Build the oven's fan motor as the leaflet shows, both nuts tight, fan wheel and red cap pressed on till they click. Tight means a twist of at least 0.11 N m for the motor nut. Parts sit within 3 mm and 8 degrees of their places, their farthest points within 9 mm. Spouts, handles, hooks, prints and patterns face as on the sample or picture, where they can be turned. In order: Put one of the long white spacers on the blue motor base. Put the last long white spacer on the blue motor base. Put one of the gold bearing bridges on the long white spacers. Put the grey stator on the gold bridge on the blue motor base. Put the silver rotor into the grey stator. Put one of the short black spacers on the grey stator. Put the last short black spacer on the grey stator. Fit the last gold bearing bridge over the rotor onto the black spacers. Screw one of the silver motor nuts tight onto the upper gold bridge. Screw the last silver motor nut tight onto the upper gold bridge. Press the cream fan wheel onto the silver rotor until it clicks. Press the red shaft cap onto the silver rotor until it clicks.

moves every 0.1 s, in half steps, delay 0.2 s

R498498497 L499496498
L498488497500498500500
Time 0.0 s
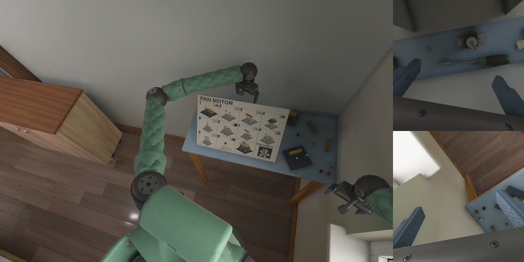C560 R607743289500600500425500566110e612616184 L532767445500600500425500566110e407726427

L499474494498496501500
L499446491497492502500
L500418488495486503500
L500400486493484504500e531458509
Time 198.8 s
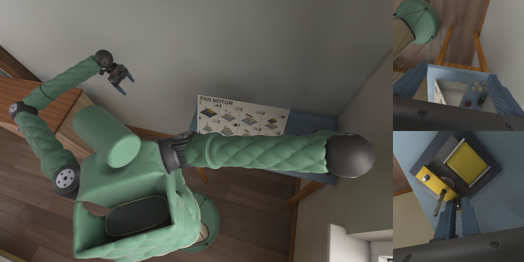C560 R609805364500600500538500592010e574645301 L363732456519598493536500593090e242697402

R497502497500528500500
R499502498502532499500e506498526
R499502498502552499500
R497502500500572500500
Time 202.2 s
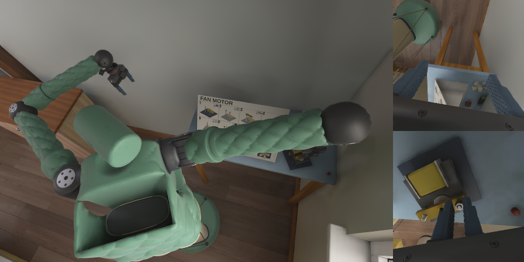C560 R608804363499600500600501501015e574636319 L363731456519598493536500593090e242697402

R496456514
R492458533
R487468566
R485482591500502500512
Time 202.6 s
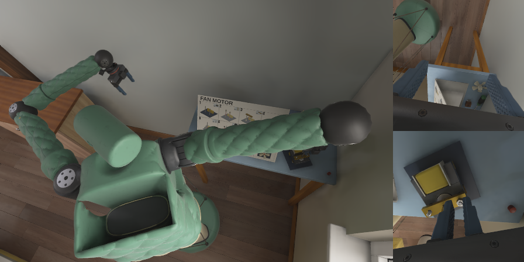C560 R608798366500600500600500501015e572633317 L363731456519598493536500593090e241697402

R482488606e513510565
R481488608
R478486605502502499500
R474486603
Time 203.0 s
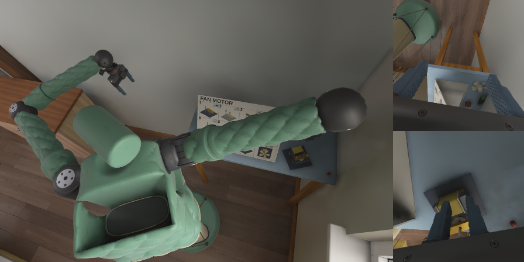C560 R605795385499600499600501500027e572631327 L363732456519598493536500593090e242697402

R468486598
R464488591
R461492575501502502500e501506572
R464494557e489492583
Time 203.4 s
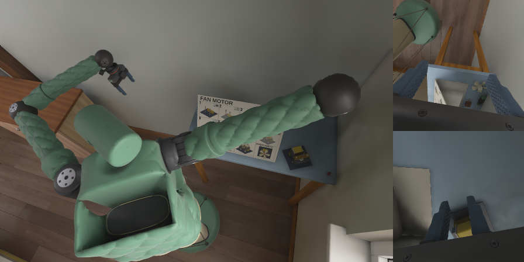C560 R600792407500600500600500499027e573632339 L363731456519598493536500593090e241697402

R464496544e483486585
R460500536502500499500e482490581
R456506532e482494578
R451514531500502500500e485504575
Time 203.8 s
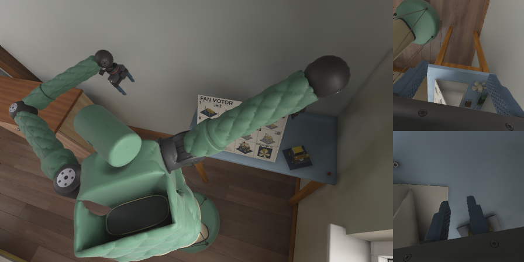C560 R592792420500600500600500498027e570630354 L363732456519598493536500593090e241697402

R446518532e480506585
R445522531e473504599
R445526528e467508609
R445530525e466512605
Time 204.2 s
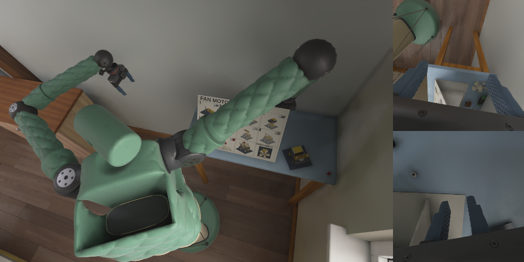C560 R582796427500600500600500497027e566628369 L363731456519598493536500593090e241697402

R441534523502502499500e461518606
R437538522e458524609
R437540522e458532606
R441542521e462536598
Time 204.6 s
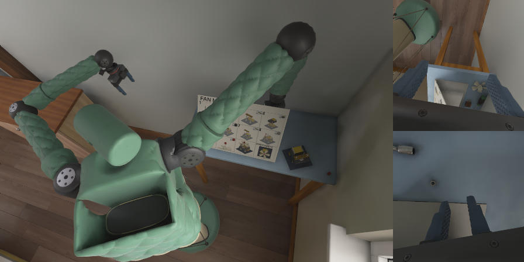C560 R570803433500600500600500496027e557628391 L363732456519598493536500593090e241697402

R455538515501502502500e471538580
R472530508e483534554
R490520501e496528529
Re502520514
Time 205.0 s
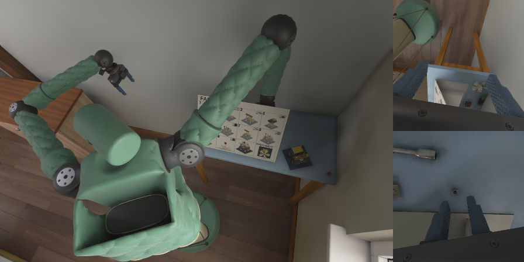C560 R559812438500600500600500495027e549633409 L363732456519598493536500593090e242697402

R500498497500500500500
hold
hold
hold
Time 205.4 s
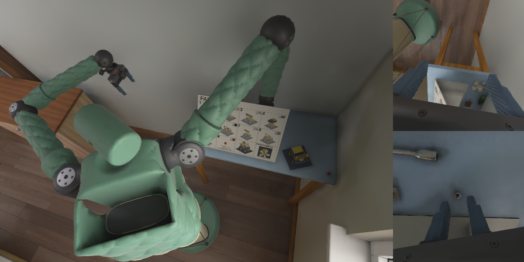C560 R559814438500600500600500495027e548636412 L363731456519598493536500593090e241697402

hold
R499496498
R499496498
hold
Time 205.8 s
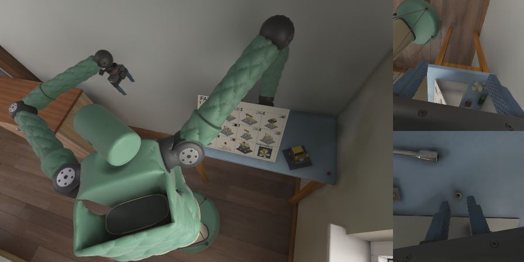C560 R559814438500600500600500495027e548636412 L363732456519598493536500593090e241697402

hold
hold
R497506497500502500500
R497520497
R499532498500504500500
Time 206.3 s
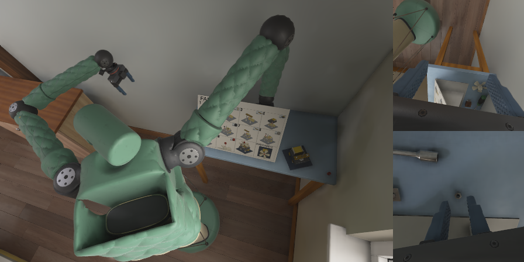C560 R559814438500600500600500495027e548636412 L363731456519598493536500593090e241697402

R500536497500506500500
R500526497
R499516496
R497504497502500499500
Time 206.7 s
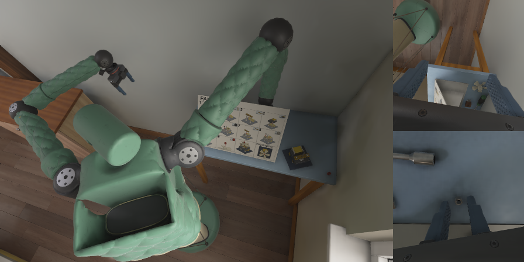C560 R559821438500600500600500492027e549641416 L363731456519598493536500593090e242697402

hold
R497494497
R499496496500500500481
R500496497
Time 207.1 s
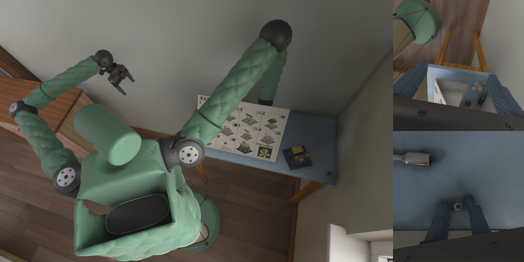C560 R559823438500600500600500492027e549644418 L363731456519598493536500593090e241697402

hold
hold
hold
hold
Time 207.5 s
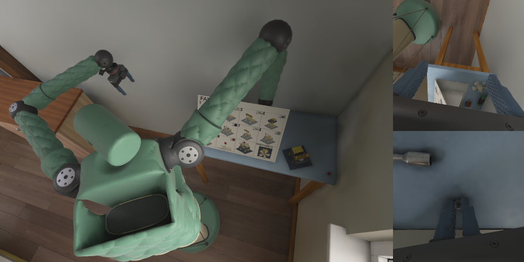C560 R559823438500600500600500492010e549644418 L363731456519598493536500593090e242697402

R499482496
R505468496
R524458488
R546454480
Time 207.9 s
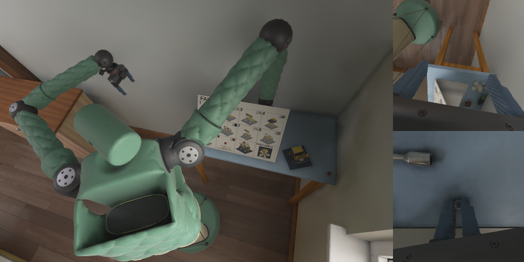C560 R559821438500600500600500492010e549643417 L363732456519598493536500593090e241697402

R570452472500498500500
R588452468
R594452465
R591452465
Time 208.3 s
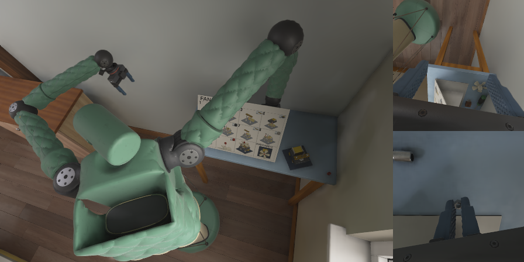C560 R570812434500600500600500492010e554636405 L363731456519598493536500593090e242697402

R588452462
R583452456499498498500
R576454444
R565458435
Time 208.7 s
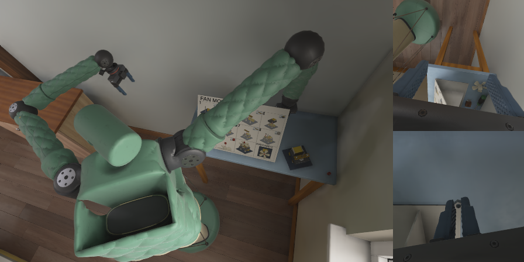C560 R590803427500600500600500493010e563632385 L363731456519598493536500593090e241697402

R543468433
R523478434500498500500
R503488442
R495492447
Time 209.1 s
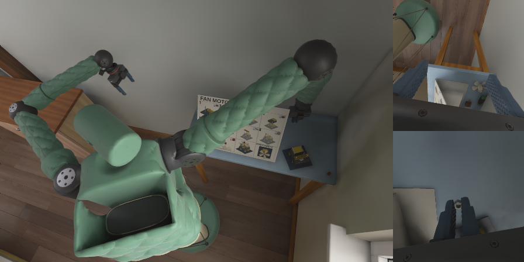C560 R601796414500600500600500493010e566628369 L363731456519598493536500593090e241697401

R486494436
R481492419
R480490399
R482490392
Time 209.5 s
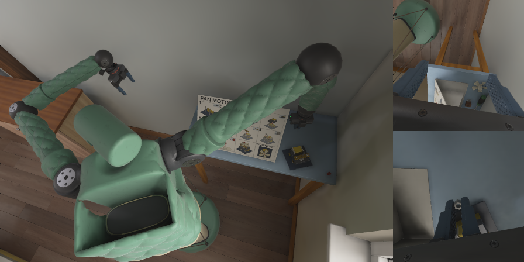C560 R600795401500600500600500494010e566625362 L363732456519598493536500593090e241697402

R481492388500498500500
R485490395
R486490399
R486494409
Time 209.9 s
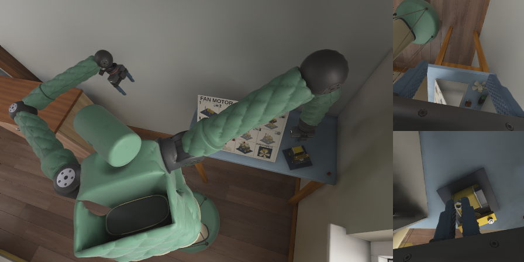C560 R596794379500600500600500495010e564621350 L363731456519598493536500593090e241697402

R490506432
R493516451
R497520474
R498518488500492500500
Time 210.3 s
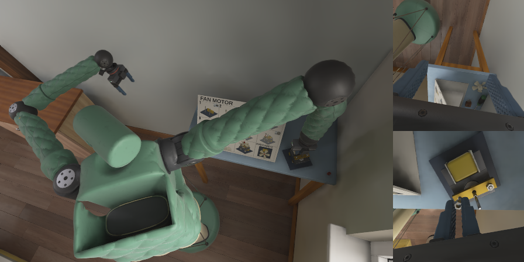C560 R594794363500600500600500495010e564619340 L363731456519598493536500593090e242697402

R499510496500456500500
R497500497500416500500
R499496496500396500500e507512465
R499496496500394500500
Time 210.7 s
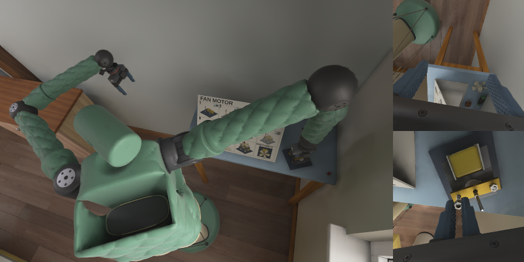C560 R594798361500600500599500516010e566622338 L363732456519598493536500593090e242697402

R497496497500394500500
R499496498500392500500
R499498498500394500500
R500498500500392500500
